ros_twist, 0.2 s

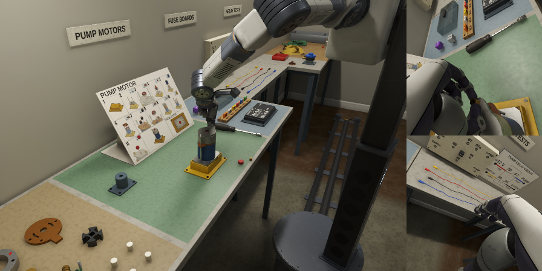R 305 -470 496, 0 0 -100, 100 0 0, 96, tips 15 -12 123, 21 106 124, 4 106 125, -13 107 122, -28 104 102. L 343 477 147, 0 0 -100, -54 84 0, 0, tips 18 -35 106, 19 -55 108, 7 -44 63, -10 -42 56, -22 -41 51. Camera -264 1165 608, 60 -64 -48, -73 -69 0

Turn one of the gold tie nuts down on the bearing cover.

right_twist: {linear: {x: 0.000, y: 0.000, z: 0.000}, angular: {x: 0.00, y: 0.00, z: 0.00}}
right_gripper: {position: 0.096}
right_thumb: {thumb_x: 0.000, thumb_y: 0.000, thumb_z: 0.000}
right_index: {index_x: 0.000, index_y: 0.000, index_z: 0.000}
right_middle: {middle_x: 0.000, middle_y: 0.000, middle_z: 0.000}
right_ring: {ring_x: 0.000, ring_y: 0.000, ring_z: 0.000}
right_little: {little_x: 0.000, little_y: 0.000, little_z: 0.000}
left_twist: {linear: {x: 0.003, y: -0.006, z: 0.000}, angular: {x: 0.00, y: 0.00, z: -1.40}}
left_gripper: {position: 0.001}
left_thumb: {thumb_x: 0.000, thumb_y: 0.000, thumb_z: 0.000}
left_index: {index_x: 0.000, index_y: 0.000, index_z: 0.000}
left_middle: {middle_x: 0.000, middle_y: 0.000, middle_z: 0.000}
left_ring: {ring_x: 0.000, ring_y: 0.000, ring_z: 0.000}
left_little: {little_x: 0.000, little_y: 0.000, little_z: 0.000}
